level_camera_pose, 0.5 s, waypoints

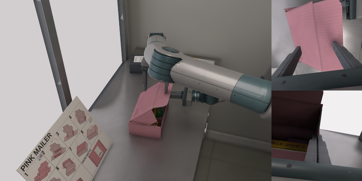R 103 955 1195, -96 10 25, 25 0 97, 2. L 65 835 1082, -1 100 0, 97 1 -25, 89. Base. Camera 1051, -2 61 79, 100 4 0
R526739549404510525525500597002 L516709521499600500597501475089 B500500500

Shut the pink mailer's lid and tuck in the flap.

R525738549404510525525499597000 L517721520496600501597504475084 B500499500
